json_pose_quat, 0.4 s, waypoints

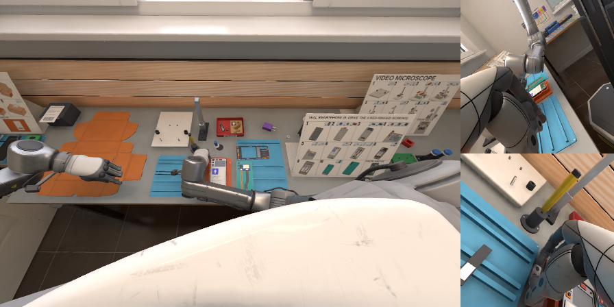R 504 -9 0, -1 -9 -100, 95 -30 2, 9, tips 17 33 121, 18 69 122, 7 48 71, -11 45 63. L 451 300 161, -10 -30 -95, 30 90 -31, 0, tips 23 -48 87, 19 -51 134, 6 -47 80, -11 -44 71. Base. Head -18 60. Camera 118 -18 744, 47 -16 -87, -31 -95 0
{"right": {"position": [0.504, -0.009, 0.000], "rotation": [0.033, 0.805, 0.591, -0.029], "gripper": 0.009, "thumb": [0.017, 0.033, 0.121], "index": [0.018, 0.069, 0.122], "middle": [0.007, 0.048, 0.071], "ring": [-0.011, 0.045, 0.063]}, "left": {"position": [0.451, 0.300, 0.161], "rotation": [0.025, -0.160, -0.974, 0.157], "gripper": 0.000, "thumb": [0.023, -0.048, 0.087], "index": [0.019, -0.051, 0.134], "middle": [0.006, -0.047, 0.080], "ring": [-0.011, -0.044, 0.071]}, "base": [0.000, 0.000, 0.000], "head": [-0.315, 1.046]}

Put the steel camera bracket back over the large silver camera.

{"right": {"position": [0.504, -0.009, -0.001], "rotation": [0.032, 0.806, 0.591, -0.030], "gripper": 0.004, "thumb": [0.017, 0.036, 0.121], "index": [0.019, 0.065, 0.122]}, "left": {"index": [0.019, -0.052, 0.134]}, "head": [-0.313, 1.046]}
